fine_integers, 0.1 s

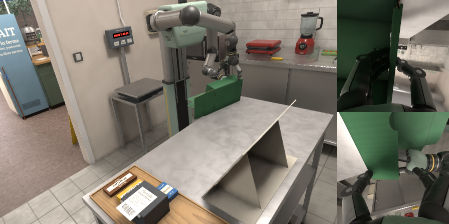R 408 96 1040, -11 19 -98, -99 0 12, 94, tips 0 -57 144, 23 102 129, 0 55 147, -23 102 129. L 433 129 945, 97 3 -25, -3 100 0, 6, tips 0 9 144, 23 -15 148, 0 -15 147, -23 -16 147. Base. Camera 1393 -991 1516, -78 45 -44, 55 83 -11
40779,9603,103993,-21567,21875,3314,9406,0,-5665,14423,2303,10248,12902,0,5511,14670,-2303,10234,12924,43277,12936,94525,-272,18204,163,627,0,889,14447,2303,-1480,14758,0,-1508,14706,-2303,-1612,14674,0,0,0

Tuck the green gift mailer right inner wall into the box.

40610,9465,103445,-21658,22002,3503,9211,0,-5519,14481,2303,10312,12832,0,5545,14645,-2303,10186,12976,42841,12905,94546,-64,18216,-6,0,0,526,14285,2303,-1207,14685,0,-1190,14630,-2303,-1511,14573,3,2,0
